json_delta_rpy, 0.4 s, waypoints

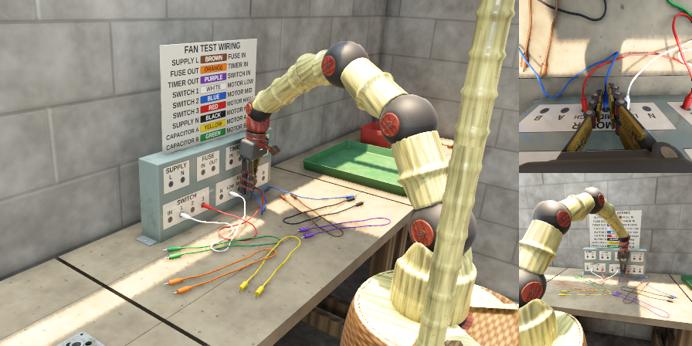R 721 -262 73, 11 0 -99, -2 100 0, 11. Base. Camera -177 928 681, 55 -76 -35, -80 -60 4

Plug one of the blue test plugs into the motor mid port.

{"arm": {"position": {"x": 8.8, "y": 0.7, "z": 4.3}, "rotation": {"roll": 0.0, "pitch": -4.3, "yaw": 0.0}, "grip": 0.00}, "base": {"forward": 0.1, "left": 0.1, "turn_left": 0.0}}
